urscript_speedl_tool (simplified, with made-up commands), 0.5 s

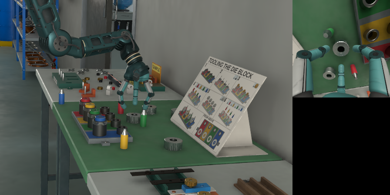R -16 429 1698, 0 100 0, -87 0 50, 70, tips 0 -43 152, 37 22 153, -37 22 153. Base. Camera 1296, 1 23 97, 100 -6 0

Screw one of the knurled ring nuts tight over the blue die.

speedl(in_tool([0.004, -0.002, 0.078, 0.00, 0.00, 0.00]), a=5)
rq_move(134)
set_thumb([0.000, 0.000, 0.000])
set_index([0.000, 0.000, 0.000])
set_middle([0.000, 0.000, 0.000])
set_base([0.000, 0.000, 0.000])
